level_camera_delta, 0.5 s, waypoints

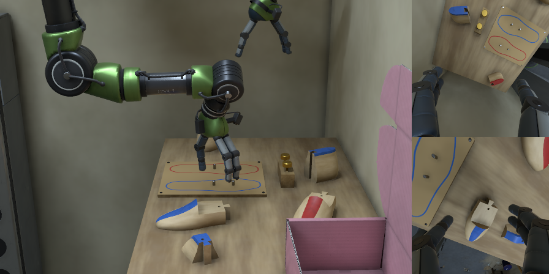R 17 551 1297, 8 99 -9, 61 -12 -79, 99, tips 0 -59 146, 12 57 147, -12 57 147. L 159 329 1647, -1 100 0, -95 -1 -30, 126, tips 0 75 145, 12 -74 147, -12 -74 147. Base. Camera 669, -1 34 94, 100 2 0

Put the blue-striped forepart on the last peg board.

R443517457511562507499t500500500i500500500m500500500 L500500500500500500500 B500500500
